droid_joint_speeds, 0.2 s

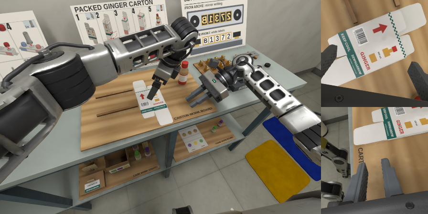R joints 33 39 -27 80 -78 91 -83, 446 -182 51, -14 81 -57, 98 18 1, 22. L joints 80 -15 -84 50 -121 104 127, 505 -55 98, 17 34 -93, 91 -42 1, 110. Torso joints 445. Base. Head -9 51. Camera 115 -12 452, 62 -10 -78, -16 -99 0

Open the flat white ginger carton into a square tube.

[-0.01, 0.00, 0.00, 0.01, 0.00, 0.00, 0.00, 0.80, -0.27, 0.16, -0.17, -0.05, -0.10, -0.30, -0.08, 0.00, 0.001, 0.000, 0.000, 0.00, 0.00, 0.00]
